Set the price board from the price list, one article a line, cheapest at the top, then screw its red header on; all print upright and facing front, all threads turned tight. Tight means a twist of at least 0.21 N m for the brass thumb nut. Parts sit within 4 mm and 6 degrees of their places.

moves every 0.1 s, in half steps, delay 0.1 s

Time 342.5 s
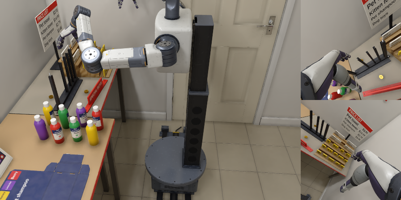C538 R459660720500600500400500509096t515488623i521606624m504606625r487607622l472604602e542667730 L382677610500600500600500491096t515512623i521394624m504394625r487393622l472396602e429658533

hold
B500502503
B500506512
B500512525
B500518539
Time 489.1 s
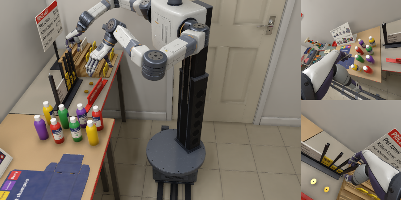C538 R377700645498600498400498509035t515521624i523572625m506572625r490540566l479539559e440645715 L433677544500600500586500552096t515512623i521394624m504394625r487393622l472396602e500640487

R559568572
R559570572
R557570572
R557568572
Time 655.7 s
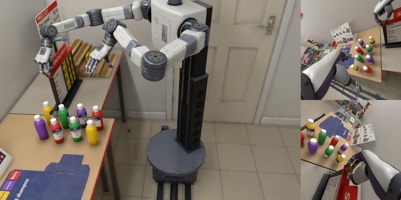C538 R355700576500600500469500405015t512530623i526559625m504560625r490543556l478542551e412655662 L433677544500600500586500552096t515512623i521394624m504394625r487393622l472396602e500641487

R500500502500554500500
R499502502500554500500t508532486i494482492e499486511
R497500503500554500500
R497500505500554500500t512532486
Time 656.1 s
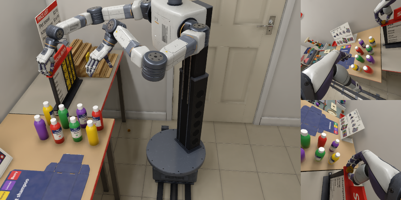C538 R355700576500600500437500422014t507530622i525557624m505562626r490543556l478542550e413654666 L433677543500600500586500552096t515512623i521394624m504394625r487393622l472396602e500641487

R497502505500556500500
R499502504502556500500
R499502504502556500500t514532486
R499502504502544500500
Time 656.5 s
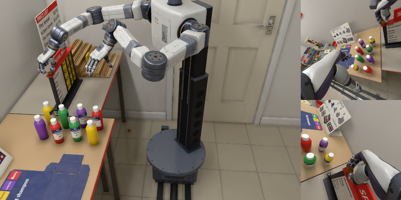C538 R355700576499600500413499450015t507530622i525558624m505562626r490543556l478542550e412653665 L433677543500600500586500552096t515512623i521394624m504394625r487393622l472396602e500641487

R500502506500524498500t516532485i495482491m500476487
hold
R500502506501504498500
Rt517534485i497482492
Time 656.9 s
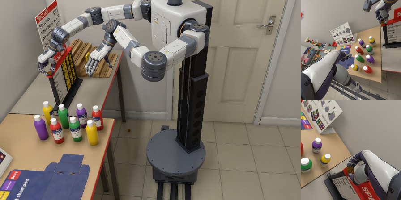C538 R355700575499600499407499463016t507529622i523558624m505562626r490543556l478542550e412653662 L433677543500600500586500552096t515512623i521394624m504394625r487393622l472396602e500641487

hold
Rt514526491i497486494m500482491
Rt504509498i498495498m500493498
R501500506t498499500i499501500m500501500
Rt499497500i499503500m500503500
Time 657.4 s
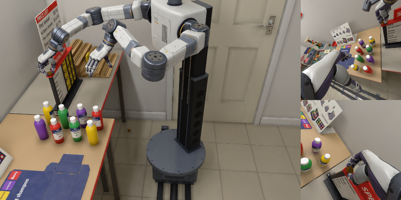C538 R355700576500600500407499463017t509529623i524559625m505563626r490543556l478542550e412653662 L433677543500600500586500552096t515512623i521394624m504394625r487393622l472396602e500641487

Rt499495500i499504500m500504500
Rt503489501i499513500m500511499r500498503l500498504
Rt505492501i499513500r500499503l500499503
R500500502t506496501m501506499r500498506l501498505
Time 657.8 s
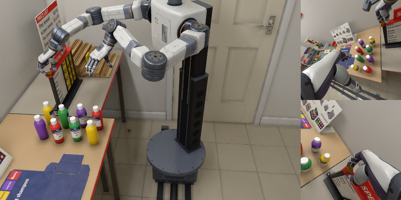C538 R355700576500600500407500464030t508523623i524567625m505569626r490543557l478541551e412653662 L433677544500600500586500552096t515512623i521394624m504394625r487393622l472396602e500641487

Rt504500501i500503500m501500500r500499504l501499503
Ri500499500
Rt502500500r500500502l500500502
Rt501500500r500500502
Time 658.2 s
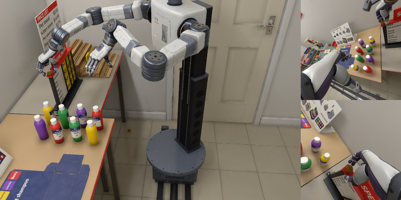C538 R355700577500600500407500464041t514519624i523575625m506574625r490541562l478539556e412653662 L433677544500600500586500552096t515512623i521394624m504394625r487393622l472396602e500641487

Rr500500502l500500502
Rr500500502
R500500498500494500500l501500502
R500500500500464500500e502494518
R499500502500432500500r500499501
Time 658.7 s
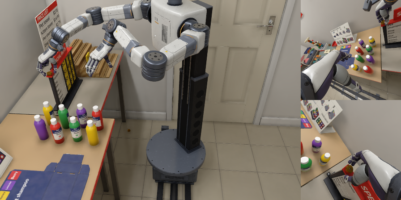C538 R355700576500600500408500460041t515519624i523575625m506574625r490541565l479539559e412653662 L433677544500600500586500552096t515512623i521394624m504394625r487393622l472396602e500641487

R497498503500414500500
R498500500498410500500
R498500500498410500500
R498502500500412500500
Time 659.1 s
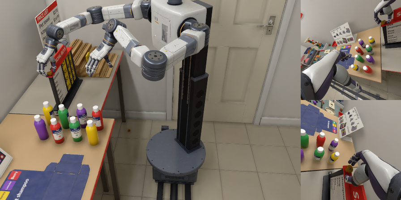C538 R355700577500600500444500417040t515519624i523575625m506574625r490540566l479539560e412653666 L433677544500600500586500552096t515512623i521394624m504394625r487393622l472396602e500640487

R498500499500410502500
R500500498500410500500
R500502502498434500500
R500502502498468500500
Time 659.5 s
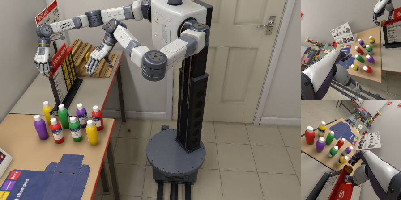C538 R355699576500600500500500400040t515520624i523575625m506574625r490540566l479539560e412655656 L433677543500600500586500552096t515512623i521394624m504394625r487393622l472396602e500640487

hold
hold
hold
Rt500504500i500496500m500495500
R499502502500500500500
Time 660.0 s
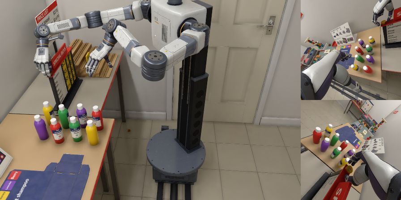C538 R355699576500600500507500400039t514520624i523575625m506574625r490540566l479539560e411655653 L433677544500600500586500552096t515512623i521394624m504394625r487393622l472396602e500640487

Rt501504500i501496500m500495500
Rt500504500i501496500m500495500
Rt500503500i500496500m500495500
Rt500504500i500496500m500495500
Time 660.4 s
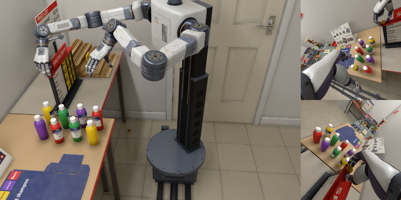C538 R355700577500600500507500400029t515525624i524570625m506568625r490540566l479539560e411655652 L433677544500600500586500552096t515512623i521394624m504394625r487393622l472396602e500640487

Rt500504500i500496500m500499500
R500500502t500504500i500496500
Rt500499500i500495500
Rt501511497i499495498m500493497r500500499l500500499
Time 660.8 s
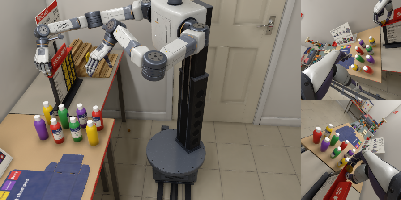C538 R355700576500600500507500400023t515528625i524565625m506566626r490540566l479539560e411655653 L433677544500600500586500552096t515512623i521394624m504394625r487393622l472396602e500640487

Rt503526491i498488496m499485494r500500497l500500497
Rt504533486i497485494m499482492
Rt503530488i498486495m499484493r500500497l501500497
Rt503530488i498485495m499483493r500500497
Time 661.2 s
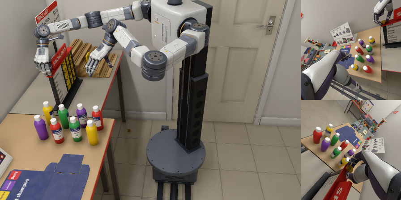C538 R355700577500600500507500400018t515531624i524564625m506564625r490540563l479539557e411655653 L433677544500600500586500552096t515512623i521394624m504394625r487393622l472396602e500640487

Rt503530487r500500497l501501498
Rt503531487i497485495r500500497l500500498
Rt503532486i497484494r500500497l500500498
Rt504535484i496482493m501482492l500500498
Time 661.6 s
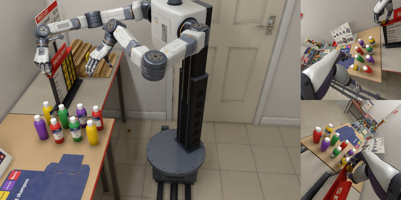C538 R355700577500600500507500400017t515531624i525564625m504563625r490540560l479540554e411655653 L433677544500600500586500552096t515512623i521394624m504394625r487393622l472396602e500640487

Rt504537481i496480492m501481491r500501498l500501498
hold
Rl500501499
Rt503537482r499501499l500501499
hold
hold
Rr500502499
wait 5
R502500500500516500500
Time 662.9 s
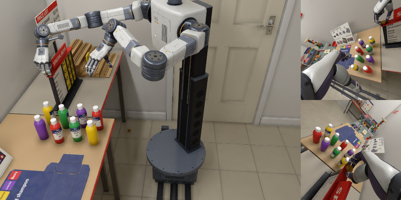C538 R355700577500600500507500400017t516531624i524564625m506563625r490543556l478542551e411655653 L433677544500600500586500552096t515512623i521394624m504394625r487393622l472396602e500640487

R502500500500534500500e502496541
R502500500500544500500
R502500500500546500500t502531487i497484494m500484493
R500500498500546500500t504526490i497486495m500485494
